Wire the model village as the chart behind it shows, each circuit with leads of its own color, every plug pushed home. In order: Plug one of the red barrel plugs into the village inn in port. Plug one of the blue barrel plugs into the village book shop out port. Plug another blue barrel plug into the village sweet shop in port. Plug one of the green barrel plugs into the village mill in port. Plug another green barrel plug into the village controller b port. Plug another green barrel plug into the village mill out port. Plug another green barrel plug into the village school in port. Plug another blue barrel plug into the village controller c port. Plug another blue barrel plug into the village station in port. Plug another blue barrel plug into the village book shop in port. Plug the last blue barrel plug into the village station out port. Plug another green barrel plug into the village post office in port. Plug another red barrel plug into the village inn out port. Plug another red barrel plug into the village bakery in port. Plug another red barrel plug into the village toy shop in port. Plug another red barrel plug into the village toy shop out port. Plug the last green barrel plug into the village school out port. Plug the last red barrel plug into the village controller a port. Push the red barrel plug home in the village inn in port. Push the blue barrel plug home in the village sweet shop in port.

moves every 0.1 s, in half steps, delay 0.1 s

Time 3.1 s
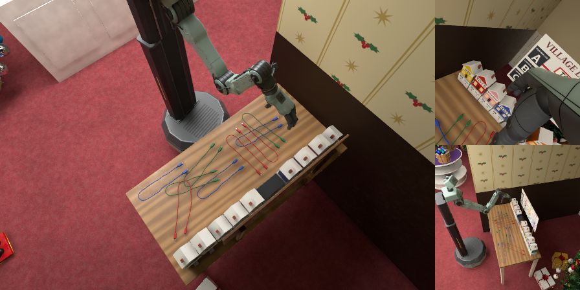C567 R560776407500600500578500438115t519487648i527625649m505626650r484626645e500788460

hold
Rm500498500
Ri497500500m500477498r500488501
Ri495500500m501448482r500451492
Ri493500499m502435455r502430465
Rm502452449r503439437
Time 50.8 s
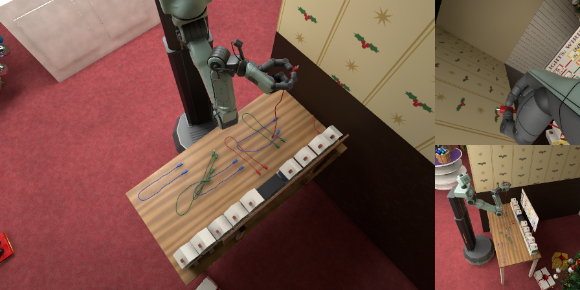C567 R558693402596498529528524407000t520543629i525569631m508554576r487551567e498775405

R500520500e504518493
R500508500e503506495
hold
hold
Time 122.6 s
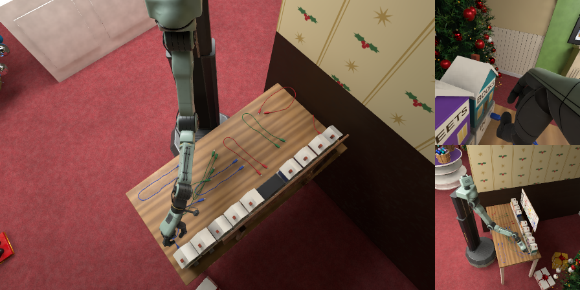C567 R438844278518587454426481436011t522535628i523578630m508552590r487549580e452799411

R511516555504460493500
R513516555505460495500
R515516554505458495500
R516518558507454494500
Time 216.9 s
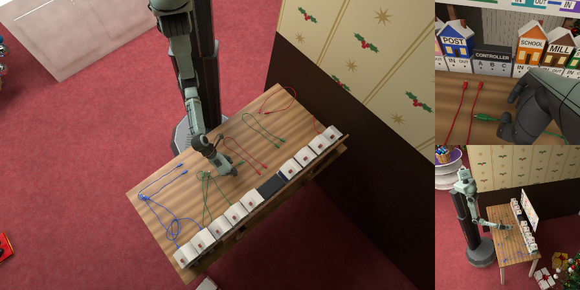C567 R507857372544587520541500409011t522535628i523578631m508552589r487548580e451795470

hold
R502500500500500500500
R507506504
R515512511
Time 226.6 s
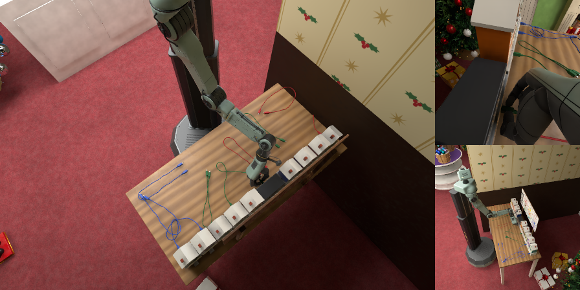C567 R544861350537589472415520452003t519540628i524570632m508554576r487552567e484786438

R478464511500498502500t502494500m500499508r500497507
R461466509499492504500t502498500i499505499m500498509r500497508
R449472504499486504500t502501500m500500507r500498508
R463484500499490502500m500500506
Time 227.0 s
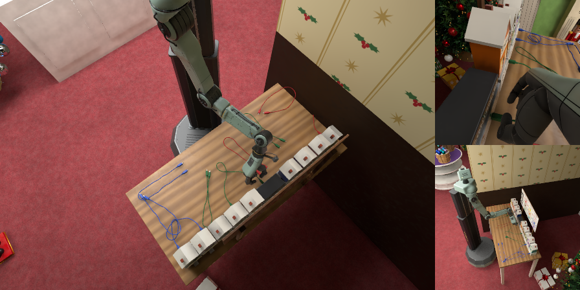C567 R538854352536590474417518448012t521534628i523578631m508552584r487549575e479789443

R485496499r500500504
Ri500499500
R502502500
hold
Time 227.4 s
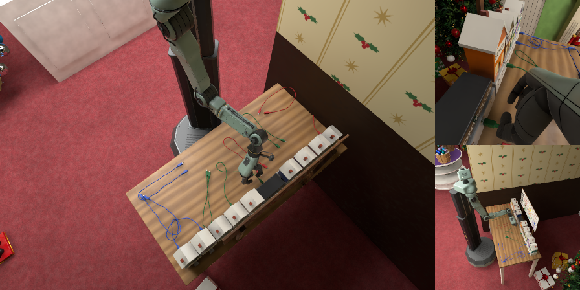C567 R535852352536590474418517445011t522535629i523577631m508552589r487549579e474791445

hold
R452498497497486505500t500496500i499504499
R407498491496472511500t500493500i499507499
R385500490495468512500t500490500i499510500
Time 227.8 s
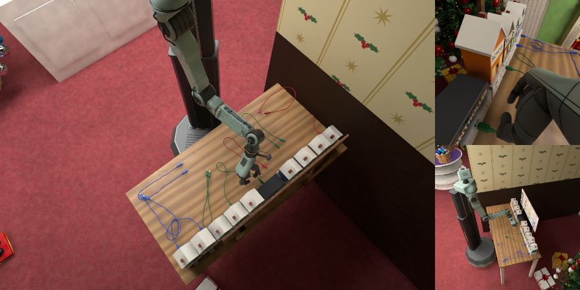C567 R525852351535591477424513437015t522532629i523580630m508552589r487549580e467793450

R382500489493466512500t499490502i498511502
R383502491491466512500t496489508i497511508
R389502491490466511500t496489514i497510513
R397502491490470511500t498493511i499504510
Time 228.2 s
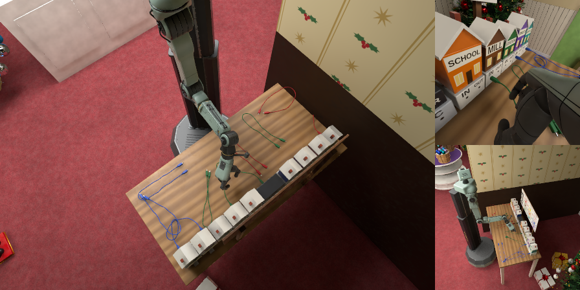C567 R502852349533592481440505420033t520521634i521593636m508552589r487549580e456795459

R404500492490472511500t499497506i500503506
R410500492492474508500t501499502
R421502494491478506500
R427502495491480506500
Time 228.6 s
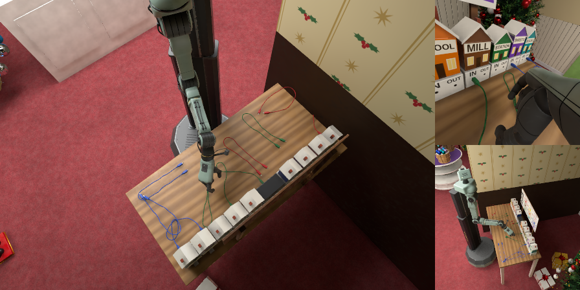C567 R482852348531593482459497409041t519515643i520598644m508552589r487549580e451795469

R429502494491480506500t500499500
R431500494491480506500
R433502493493480506500
R441502495495484505500
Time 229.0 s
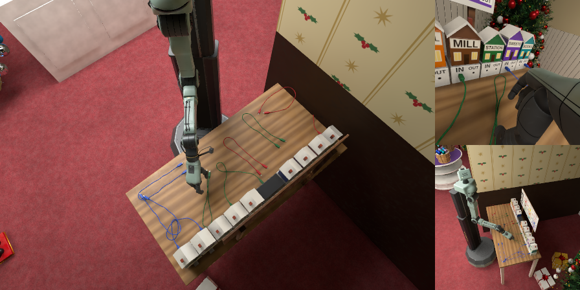C567 R466853346531593481474489404042t519514643i520598645m508552589r487549580e452795473

R454500496495488503500
R473500498497492503500
R489500498499496502500
hold
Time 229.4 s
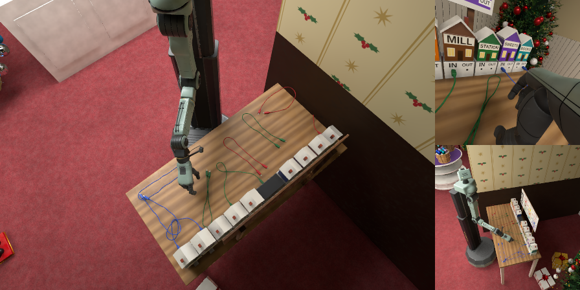C567 R458853346530593481483486403042t519514643i520598645m508552589r487549580e453795471

R500500500
hold
B496500504
B485500515
B472499529
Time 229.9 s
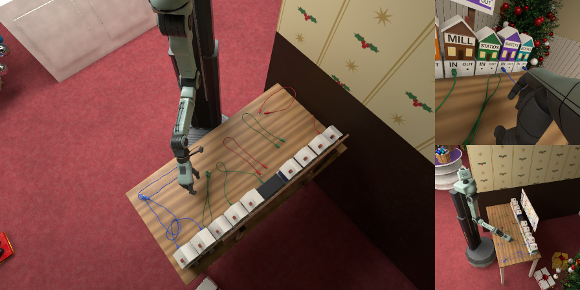C567 R458853346530594482483486402042t519514643i520598645m508552589r487549580e453795472

R502496508 B466499539
B470499535
B483499523
hold
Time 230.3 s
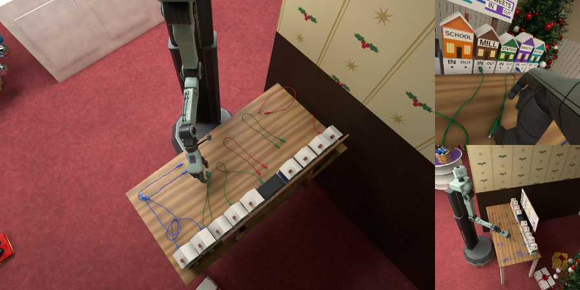C567 R472852362531593483492485401042t519514643i520598645m508552589r487549580e455795484

hold
hold
hold
hold
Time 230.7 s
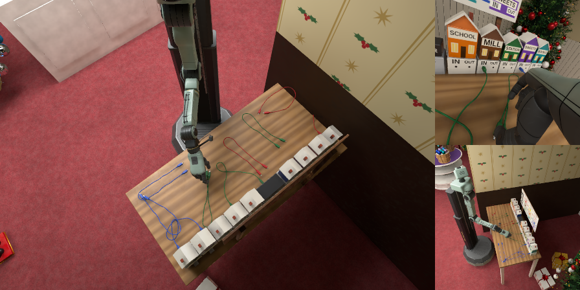C567 R473853361532594485493486401042t519514643i520598645m508552589r487549580e455795485

R499498502
hold
hold
hold
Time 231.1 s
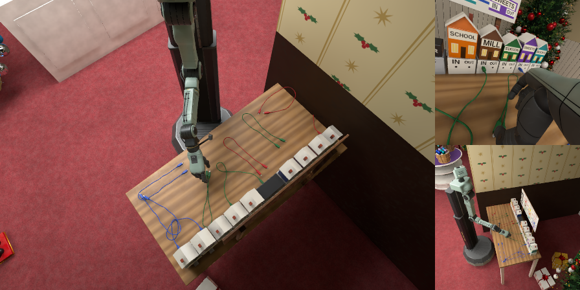C567 R472853361532594484493486401042t519514643i520598645m508552589r487549580e455795486

hold
R497498507
R494500510
R494500510
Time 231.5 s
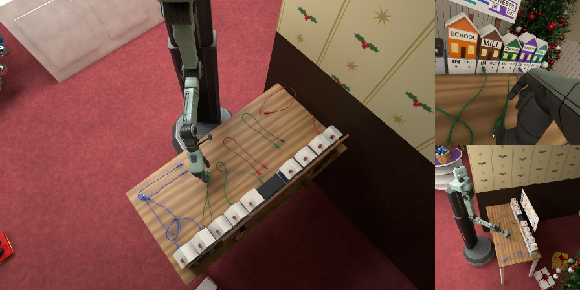C567 R472853362532594484493486401042t519514643i520598645m508552589r487549580e455795486

R494500510500502500500
hold
hold
R500500500
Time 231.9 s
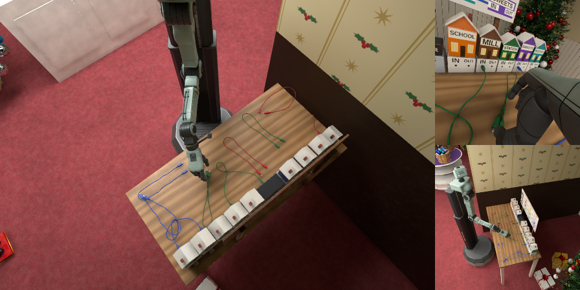C567 R471853364532593484492486401042t519514643i520598645m508552589r487549580e456795488

hold
R500502500
R500514500
R502530500
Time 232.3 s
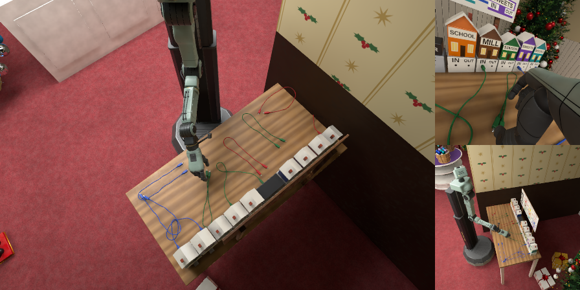C567 R471853363532594484492486401042t519514643i520598645m508552589r487549580e456795488

R502542500
R502544500
R501536496
R500524492
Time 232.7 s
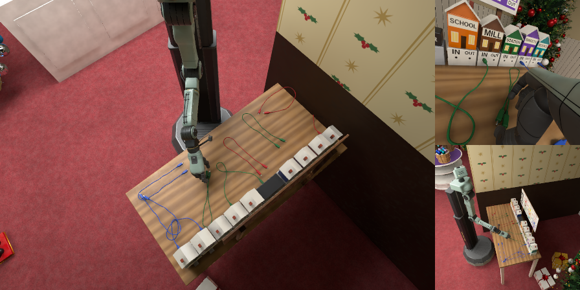C567 R471862363532593484492486401042t519514643i520598645m508552589r487549580e456795486

R503512487
R504506483
R512504481
R519504483
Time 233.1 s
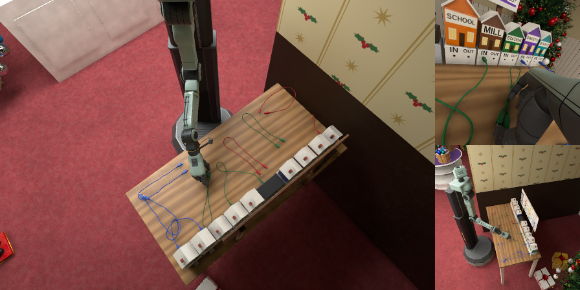C567 R472864360532593484492486401042t520514643i520598645m508552589r487549580e455795483

R523504484
R527504485
R530506487
R532506486
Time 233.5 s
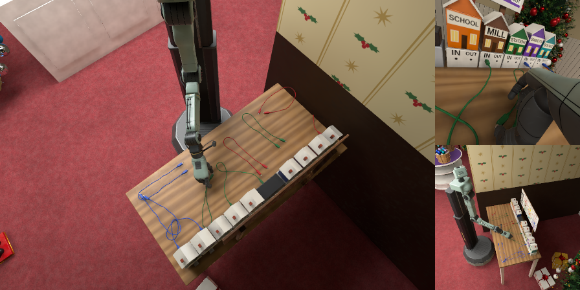C567 R478864356531594484492486401042t519515643i520598645m508552589r487549580e455795478

R531506484500500500500
R531504482
R525496484
R516486488
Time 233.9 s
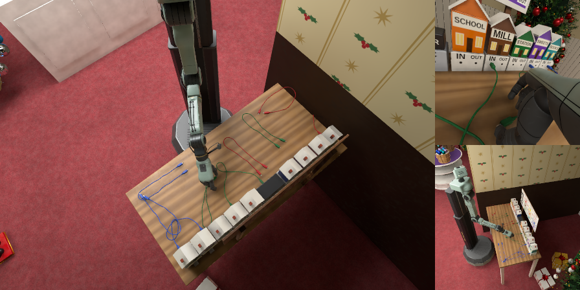C567 R483864353531594485492487401042t519515643i520598645m508552589r487549580e456795475

R505472495
R498468499
R496480501
hold
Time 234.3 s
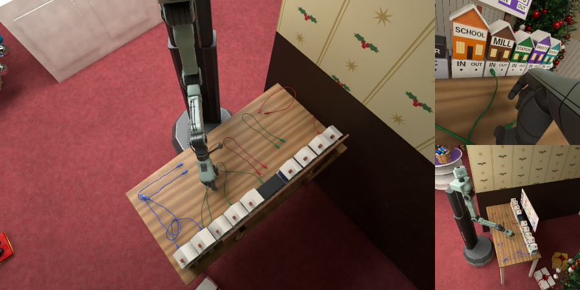C567 R484859352531594484492486401042t519514643i520598645m508552589r487549580e456795475

hold
hold
R495498497502494500500t501504494i500497494
R493498496501486498500t502507488i501493489
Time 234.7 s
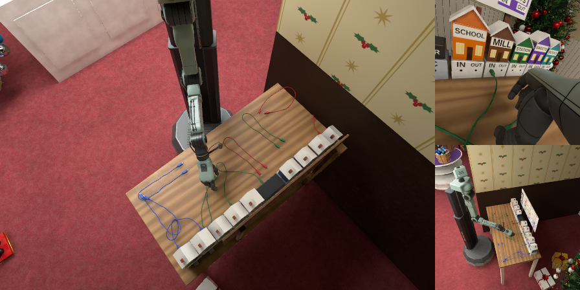C567 R484858352531594485493487401042t519514643i520598644m508552589r487549580e456795475

R488496491503476495500t503510487i502491487
R483496488507468494500t502510491i502491492
R479496482508460492500t501510496i502491496
R477498481510452491500t500508499i501494499
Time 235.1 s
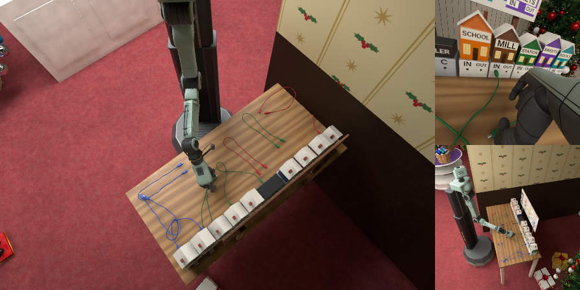C567 R481858350537593495513490401025t522526629i522587631m508552589r487549580e455795469

R477498479511450493500i501495500
R479498480511452493500t500503500i500495500
R479498482511454495500t501500500i500495500
R482498484512460497500t500501500
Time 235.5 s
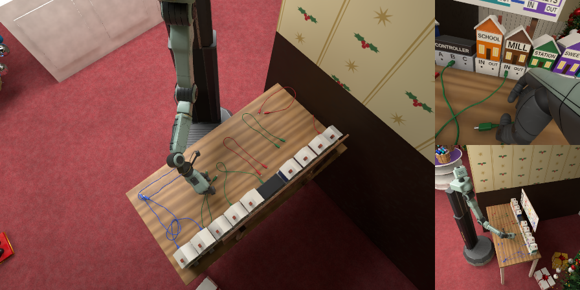C567 R476857347540590519551495414014t522533629i523578631m508552589r487549580e448787441

R484498485510466498500t500502500
R487498489508470498500t500500499i500499500
R492498492506476501500t501503498i501496498m500500499r500500498
R495498495504486501500t500501500i500501500m499500500r500499500
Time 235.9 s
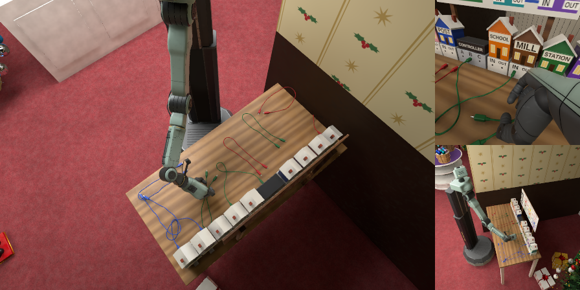C567 R473857345536588532568499427012t522534628i523577630m508552589r487549580e445779426

Rt500502500i500498500r500500499
Ri499502501r500500501
R500500502500500500500
hold
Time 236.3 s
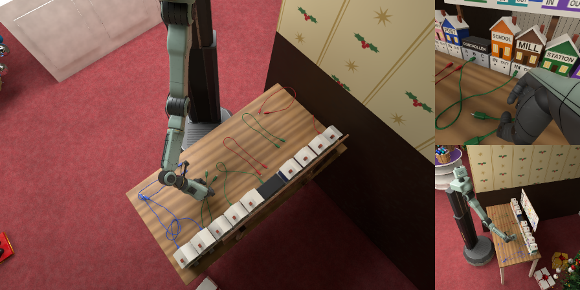C567 R473857345534588534571500429009t522536628i524576630m507552589r487548579e443775421

hold
R506504509
R515510521
R525516535t500500501
R533518544
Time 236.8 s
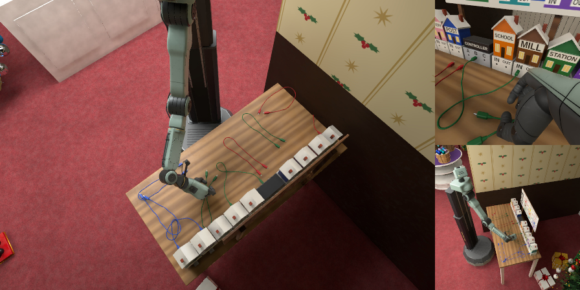C567 R474858347534587534571500430010t522536628i523577630m507552589r487548580e444778424

R536520549
R536522549
R528526541
R519528526
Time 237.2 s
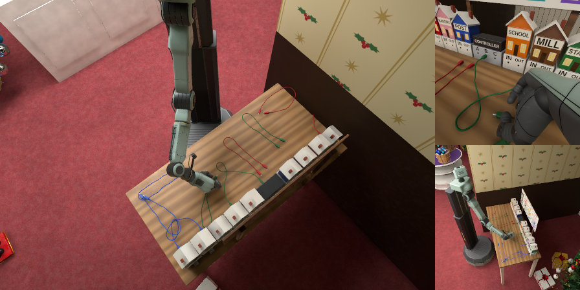C567 R482862357534588534571500430010t522536629i523577630m507552589r487548580e449785435

R509528510
R500526498
R491514488
R486506485
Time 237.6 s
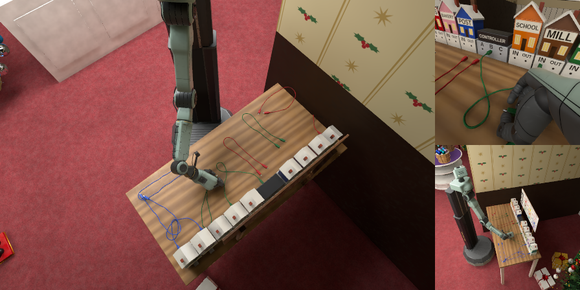C567 R484868360534587534571500430010t523536629i523577630m507552589r487548580e450785436

R486500483
R489500488
R496500493
hold
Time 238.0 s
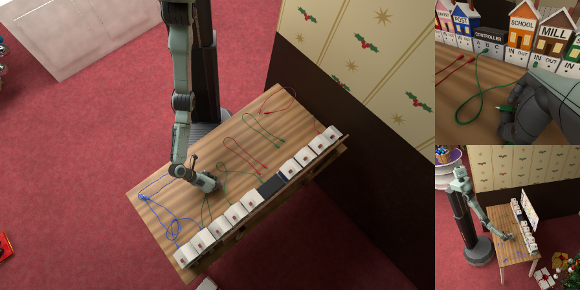C567 R481869357534587534571500430010t523536629i523577630m507552589r487548580e448782431

hold
hold
Rt499502500i500498500
Rt500505500i501495500
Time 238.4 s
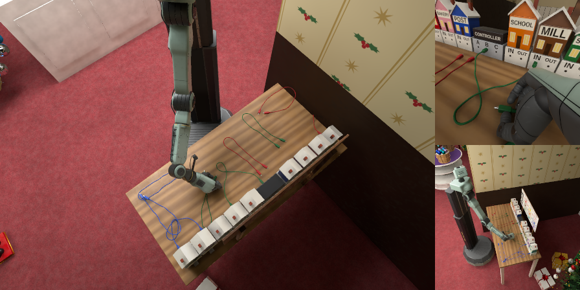C567 R481869357534587534571500430010t522536629i523577630m507552589r487548580e448782431

hold
Ri500495500
Ri500495500
Ri501495500
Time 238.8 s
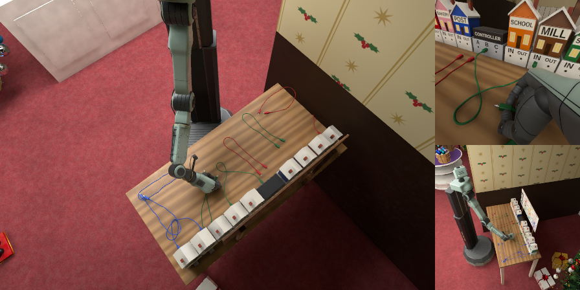C567 R481869357534587534571500430003t523541629i524572631m507552589r487548580e448782431

Rt500498499i500499499
Rt500507496i501492496m500500499r500500498
Rt501514493i502487493m501500496r500500496
Rt502518491i503483491
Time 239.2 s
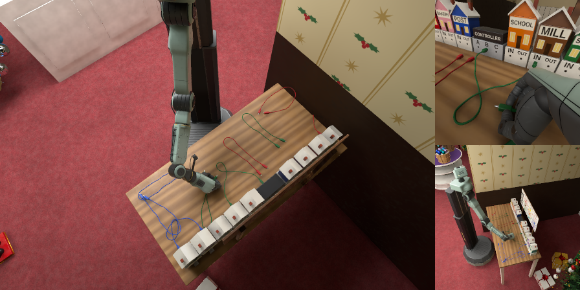C567 R481869357534587534571500430000t522541628i524569630m507552588r487548579e448782431

Rm500500496r500500496
R500492500t502517491m500500496r500500497
R500482500m500500496r500500497
R500468502500502500500m500500496r500501497
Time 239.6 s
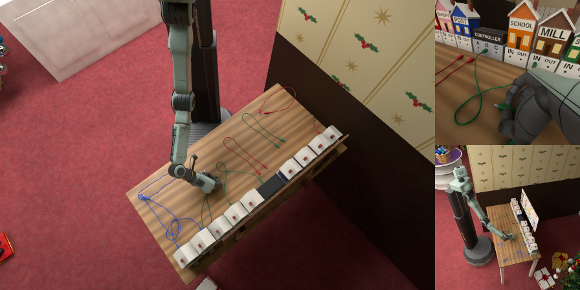C567 R481867357534587534571500430000t523542628i528568631m508552582r487549573e448783432

R500458498500504502500m500500496r500501497
R501458494502512501500
R503462485502526501500m500501497r500501497
R501472479505540503500
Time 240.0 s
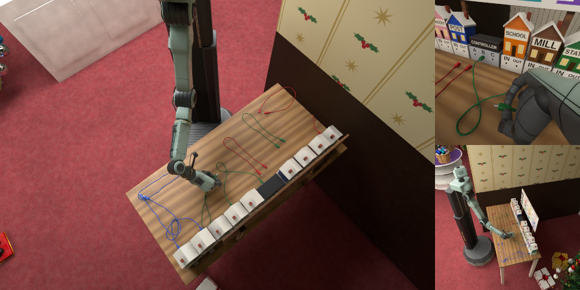C567 R482859355536588532565501424000t523542628i528568631m508552578r487550570e449786437

R502478473505550505500
R503482469505558505500m500501499r500502498
R504484466505560505500
R505486468507558503500
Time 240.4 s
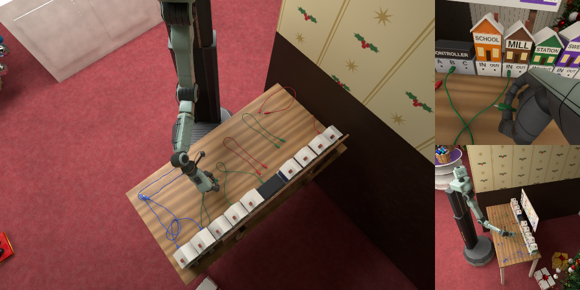C567 R482854349543588520530507405000t522542628i528568631m508554576r487551568e452790448

R503488470507554503500
R504492472505552503500
R504496472505550503500
R504498474506550501500
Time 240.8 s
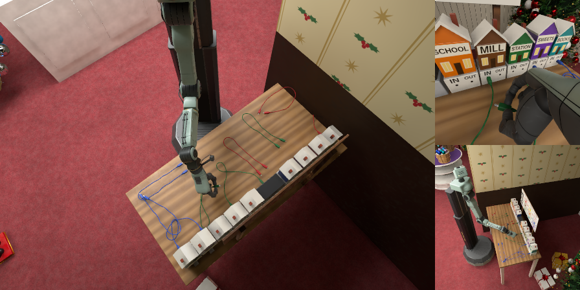C567 R483852342547588506490512401000t522542628i528568631m508554576r487552567e455792454

R504504474506550501500
R504508474506548501500
R506508472506548499500
R506510472506550499500
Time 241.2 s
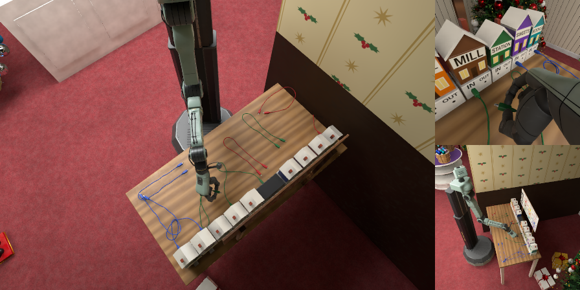C567 R484853335548588493454518413000t522542628i528568631m508554576r487552567e458792454

R506512472506550499500
R506514474506550499500
R507514470505548497500
R511518469503540497500
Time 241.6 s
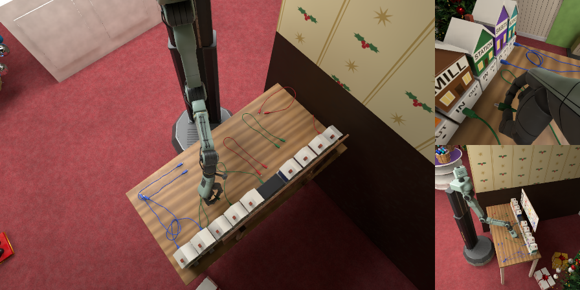C567 R485856328544587479426522437000t522542628i528568631m508554576r487552567e462790447

R515522470504530499500t504516492i500484490
R518524473502516500500
R517522475
R512518483
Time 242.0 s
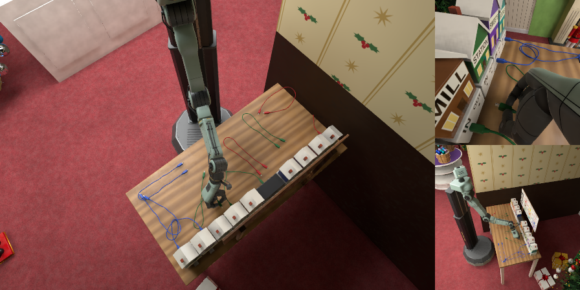C567 R488861321541587473416524452000t522542628i524568631m508554576r487552567e467785437

R508510492
hold
R500500500
hold
hold
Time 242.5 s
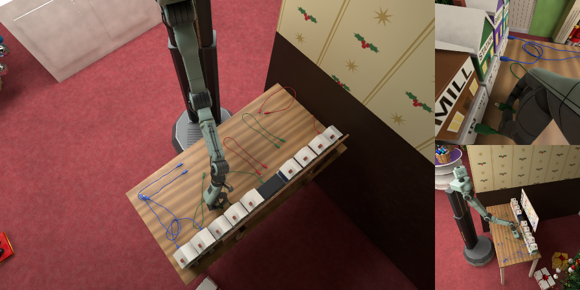C567 R490863319541587473416524452000t522541628i524568631m508554576r487552567e468783433

R503500493505492503500
R507498486508482506500
R510496481508480506500
R510498483507484504500
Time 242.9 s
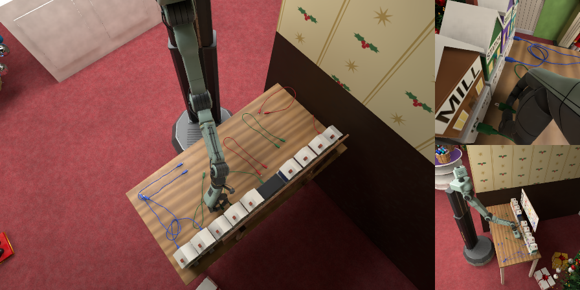C567 R491863318540589479419524446001t522541628i524568631m508554576r487552567e469781430

R509498488505490503500
R508500492
R508500492
R506500490
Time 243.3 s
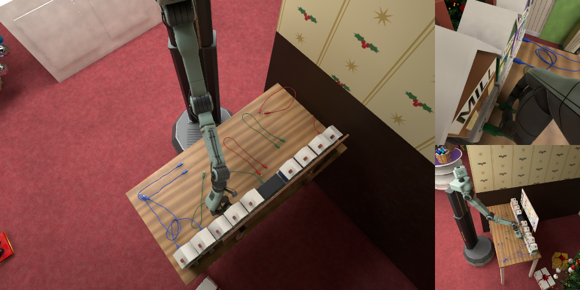C567 R493863315540590484422524442001t522541628i524568631m508554576r487552567e471777424

R506498490
R506498490
Rt503517492i504483489
R505496495
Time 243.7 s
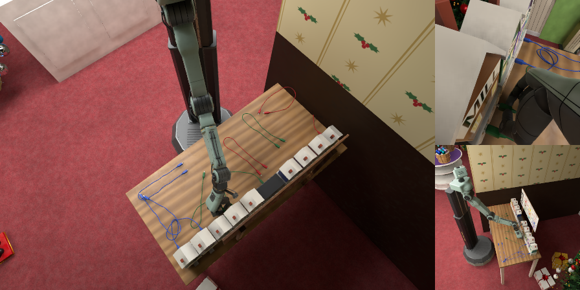C567 R493863314540591485422524442000t521542628i524568631m508554576r487552567e471775422

hold
hold
R506498492
R510498489
